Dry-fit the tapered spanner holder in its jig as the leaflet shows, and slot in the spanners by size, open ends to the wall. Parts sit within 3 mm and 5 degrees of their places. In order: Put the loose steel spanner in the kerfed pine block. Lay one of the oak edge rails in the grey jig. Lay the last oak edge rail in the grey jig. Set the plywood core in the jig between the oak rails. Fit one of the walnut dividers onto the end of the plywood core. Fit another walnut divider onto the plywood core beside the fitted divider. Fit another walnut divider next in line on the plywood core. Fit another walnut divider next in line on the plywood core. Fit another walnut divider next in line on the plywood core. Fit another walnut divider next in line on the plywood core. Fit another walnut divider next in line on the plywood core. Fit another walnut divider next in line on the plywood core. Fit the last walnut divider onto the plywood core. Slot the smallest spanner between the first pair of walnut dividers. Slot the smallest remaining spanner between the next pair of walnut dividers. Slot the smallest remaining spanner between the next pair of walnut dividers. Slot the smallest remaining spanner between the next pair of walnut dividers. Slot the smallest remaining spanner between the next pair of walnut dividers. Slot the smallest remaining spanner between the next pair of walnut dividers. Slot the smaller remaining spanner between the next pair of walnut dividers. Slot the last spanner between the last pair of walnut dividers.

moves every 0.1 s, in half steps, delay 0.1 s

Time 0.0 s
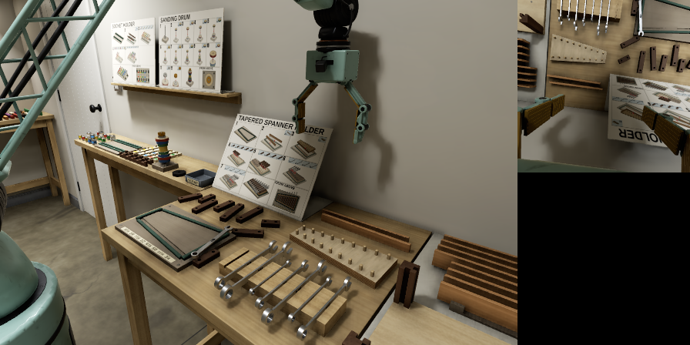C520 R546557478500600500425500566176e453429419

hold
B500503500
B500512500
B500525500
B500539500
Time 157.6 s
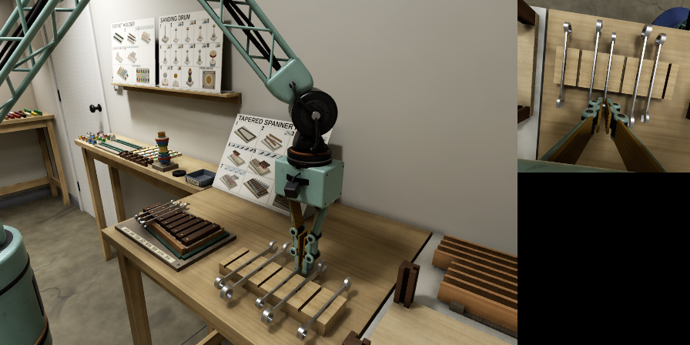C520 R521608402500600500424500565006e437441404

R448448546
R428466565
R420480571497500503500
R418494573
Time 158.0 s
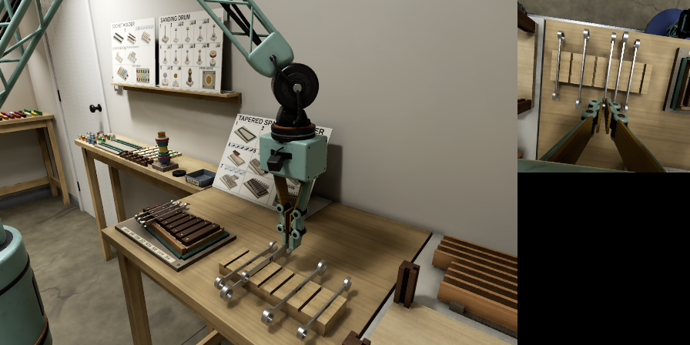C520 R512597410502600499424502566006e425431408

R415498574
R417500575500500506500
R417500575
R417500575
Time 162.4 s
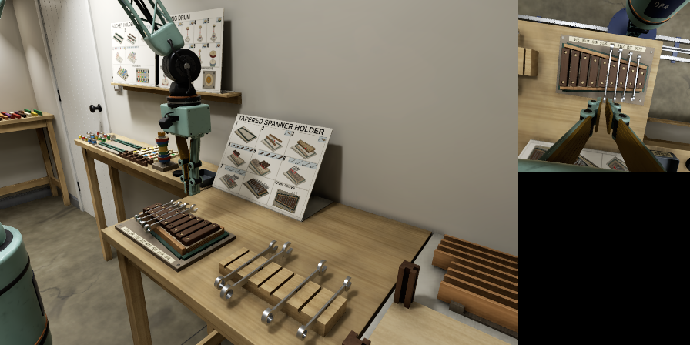C520 R446588468501600500425501566012e384410436

R586486430
R589494425
R590498423
R590504423
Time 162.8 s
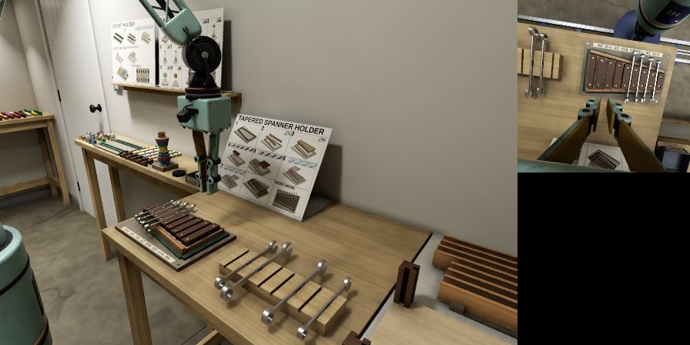C520 R463584453499600501425499566016e388410429

R590502423
R590502423
R590502423
R587502425
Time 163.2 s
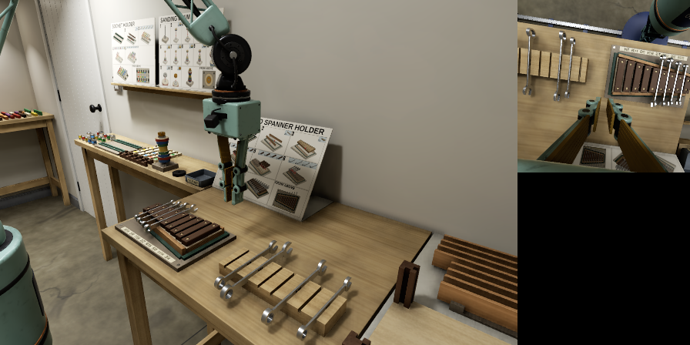C520 R481584438498600501425498566016e399415422

R590502423
R590502423
R590504423
R588502423
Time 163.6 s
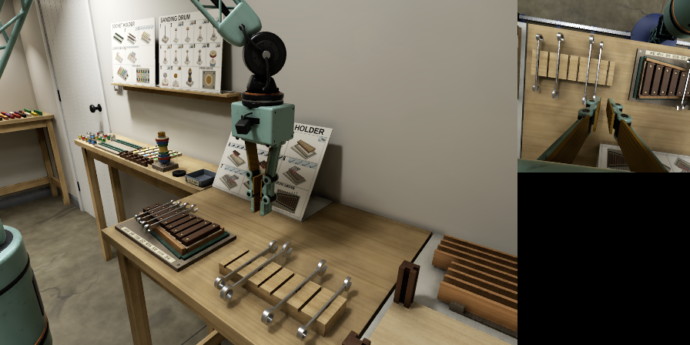C520 R499584423498600501425498566016e410421415

R590502423
R590502423
R590504423
R590506423
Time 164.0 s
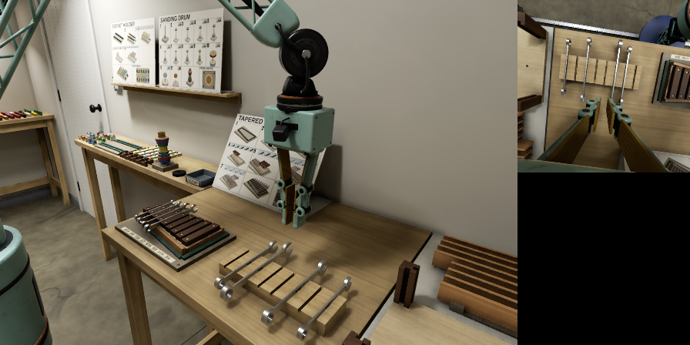C520 R517584407498600500425498566016e422428407

R587514425
R585524426
R576546436
R562564447
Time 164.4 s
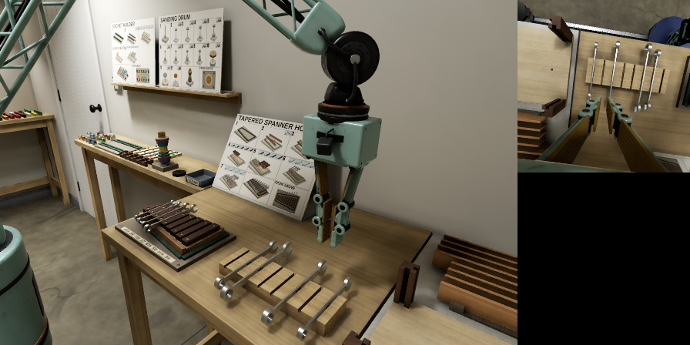C520 R535587392498600500425499566016e434438399

R538564469
R516548486
R502526499
hold
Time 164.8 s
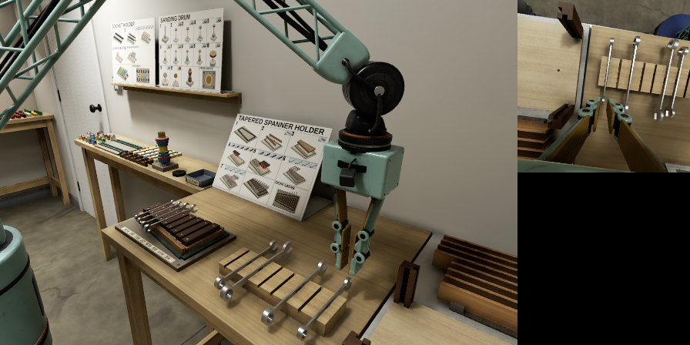C520 R541598386499600500425499566016e444448395

hold
hold
R502512499501500498500
R502524499
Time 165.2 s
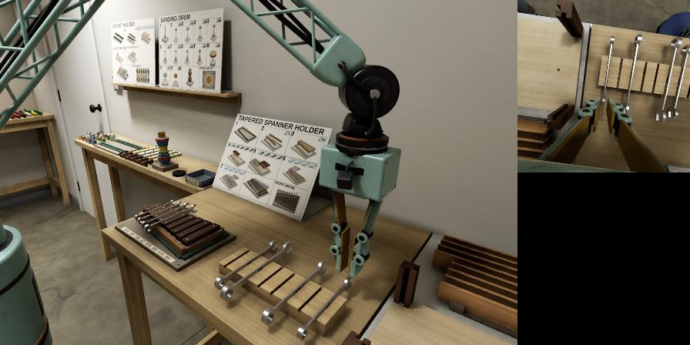C520 R541598386500600499425500566016e443448395

R501538498
R500542500
R500540500
R500532500
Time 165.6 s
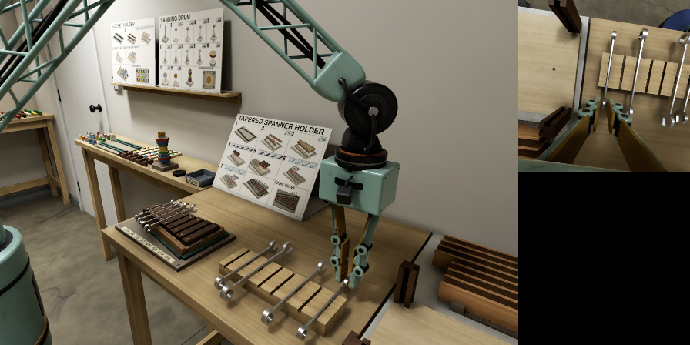C520 R541606386500600500425500566016e446451395

R500516500
hold
hold
R500500500500500500484
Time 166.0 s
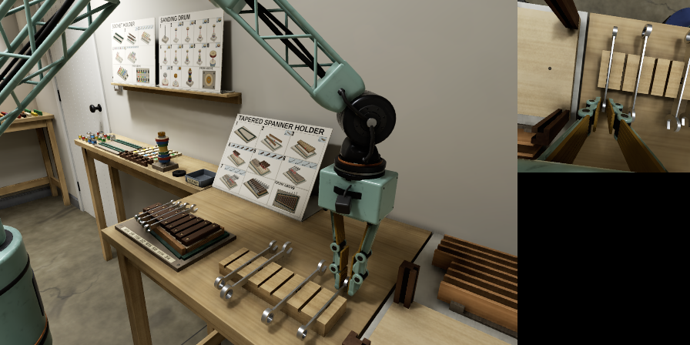C520 R541609386500600500425501566016e448453395

R500500500
hold
hold
hold
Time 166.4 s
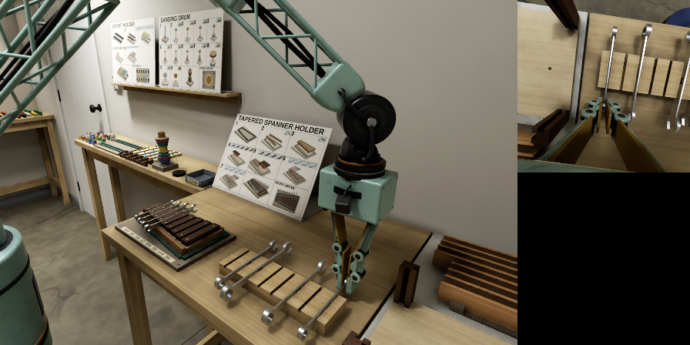C520 R541609386500600500425500566006e448453395

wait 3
R500472500
R495446503
R475432522
R452446545
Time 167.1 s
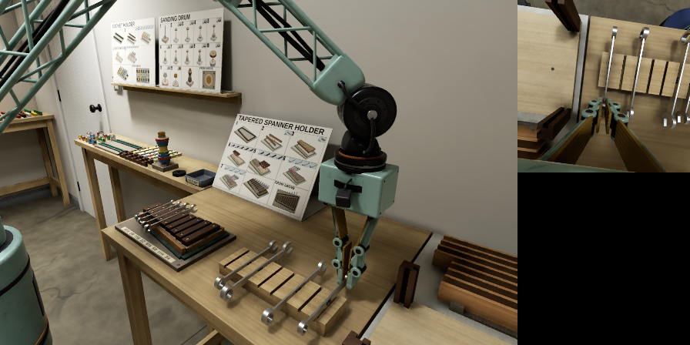C520 R541604386501600500425501566006e445450395

R429466563
R416482572
R412496577498500506500
R412500577
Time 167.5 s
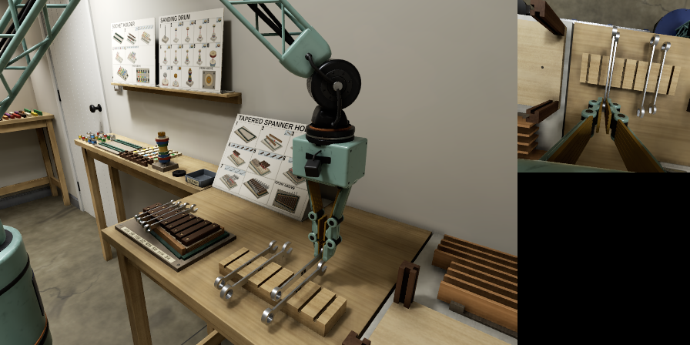C520 R528596398503600499425502566006e434438402

R412500577
R412500577
R412498579500500506500
R412498579
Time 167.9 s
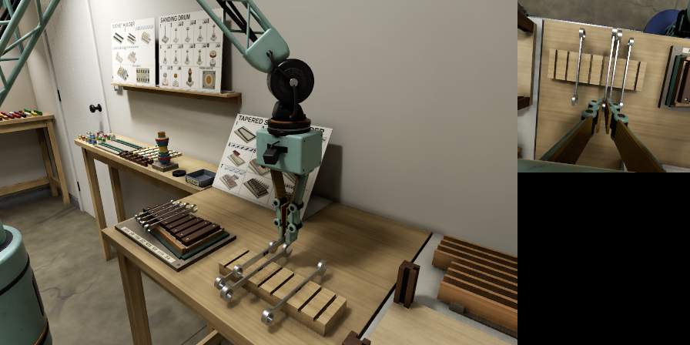C520 R510596414502600498425502566006e424430411

R412500577
R412500577501500504500
R412500577500500506500
R412498577
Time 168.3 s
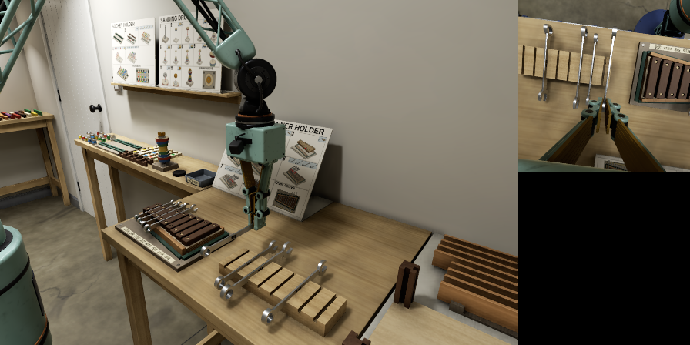C520 R492596430501600497425503566006e414423420

R412500577
R412500579501500504500
R412502579
R412502579500498506500
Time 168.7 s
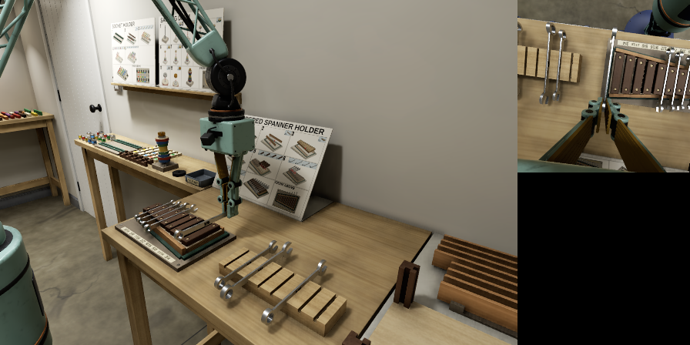C520 R474596446500600496425503566006e404418429

R415508576
R423516570
R445524549
R469526529
